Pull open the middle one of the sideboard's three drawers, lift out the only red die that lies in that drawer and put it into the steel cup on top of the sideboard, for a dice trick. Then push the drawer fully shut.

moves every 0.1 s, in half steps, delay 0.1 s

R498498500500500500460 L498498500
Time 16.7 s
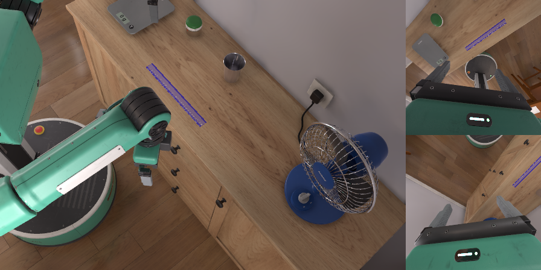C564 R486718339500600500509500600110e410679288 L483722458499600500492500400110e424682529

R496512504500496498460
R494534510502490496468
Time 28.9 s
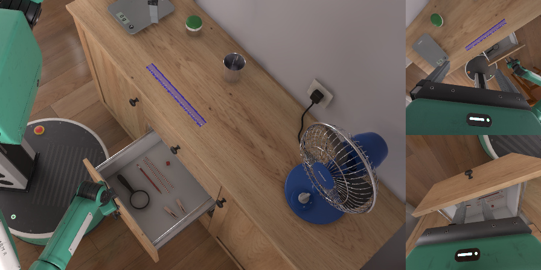C564 R447865360520597517453494588036e406790266 L483722457499600500492500400110e425682529

R554492598512520492500
R554502598512518492500
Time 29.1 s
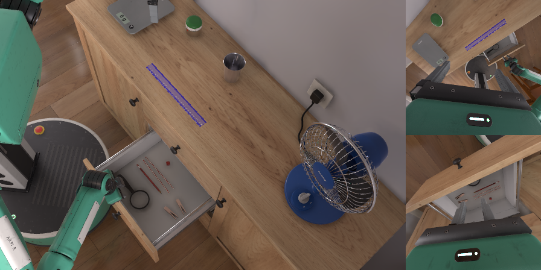C564 R453864371524595519460492591036e412795273 L483722458499600500492500400110e425682529

R554504596514518492500
R554508594514518492500
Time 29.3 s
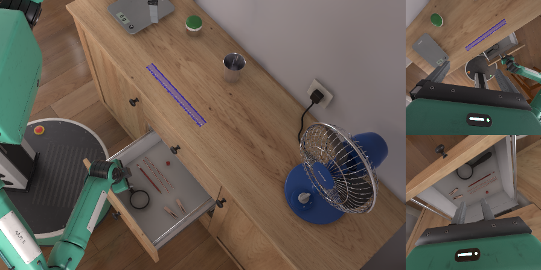C564 R459865382528593522466488593036e417801281 L483722458499600500492500400110e425682529

R554516592512518492500
R554532588512518492500
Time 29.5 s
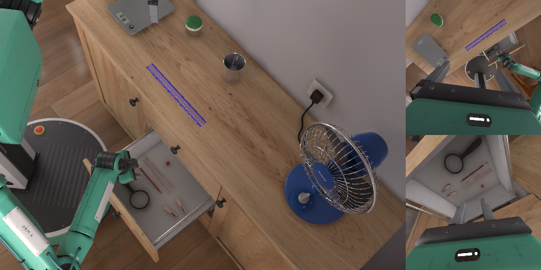C564 R465867392532592524472485595036e421806290 L483722458499600500492500400110e425682529

R552550578510514494500
R546568562
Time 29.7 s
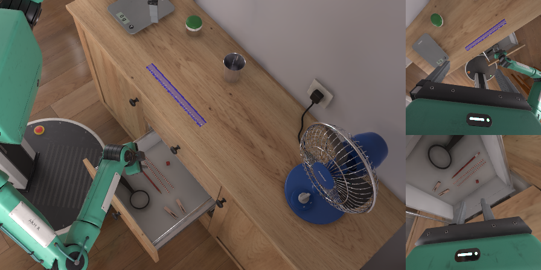C564 R472874403535590526478481596036e424811299 L483722458499600500492500400110e425682529

R542580550502502498500
R536592538
